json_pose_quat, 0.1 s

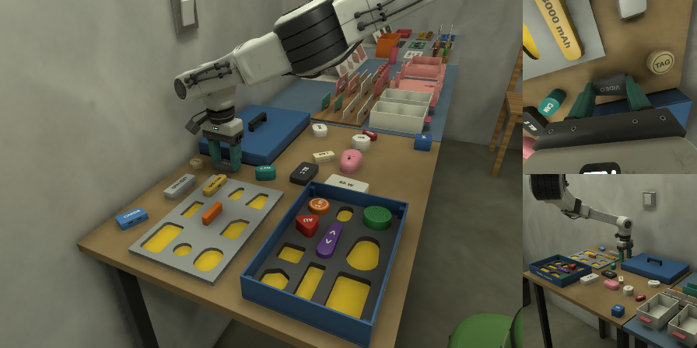R 874 90 23, 0 0 -100, 100 -9 0, 54. Base. Camera 391 769 488, 42 -74 -52, -89 -46 -5
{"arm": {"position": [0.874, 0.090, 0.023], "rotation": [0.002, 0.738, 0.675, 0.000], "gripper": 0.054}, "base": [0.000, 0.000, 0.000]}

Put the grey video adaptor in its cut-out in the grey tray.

{"arm": {"position": [0.873, 0.090, 0.026], "rotation": [0.002, 0.737, 0.676, 0.000], "gripper": 0.047}}
